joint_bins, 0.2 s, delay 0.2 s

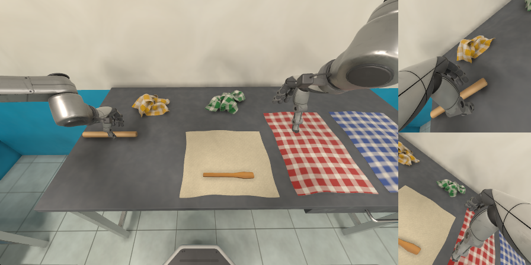R joints 55 74 -23 130 -108 97 -120, 483 -248 1082, 0 0 -100, 100 0 0, 104, tips 9 -10 133, 25 112 135, 7 113 135, -11 113 131. L joints 86 83 -103 111 -126 40 -111, 590 347 893, 3 0 -100, -100 -1 -3, 50, tips 13 -18 134, 25 -84 135, 7 -84 135, -11 -85 131. Torso joints 689. Base. Head 0 48. Camera 134 0 1386, 67 0 -75, 0 -100 0

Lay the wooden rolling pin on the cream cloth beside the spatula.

128 128 128 128 128 128 128 255 128 128 128 128 128 128 128 128 128 128 128 128 122 126 123 108 140 111 109 125 128 128 128 128 128 128 128 128 128 128 128 128 128 128 128 128 128 128
